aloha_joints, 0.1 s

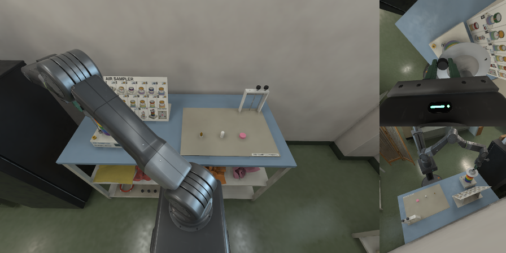R joints -58 61 37 0 81 -4, 489 564 1038, 0 0 -100, 88 -47 0, 27. Torso joints 533. Base. Head 1 49. Camera -91 6 1571, 65 1 -76, 2 -100 0
[-1.011, 1.066, 0.650, 0.003, 1.419, -0.074, 0.25, 0.533, 0.000, 0.000, 0.000, 0.018, 0.859]

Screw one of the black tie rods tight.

[-1.010, 1.063, 0.656, 0.001, 1.416, 0.423, 0.21, 0.533, 0.000, 0.000, 0.000, 0.016, 0.859]
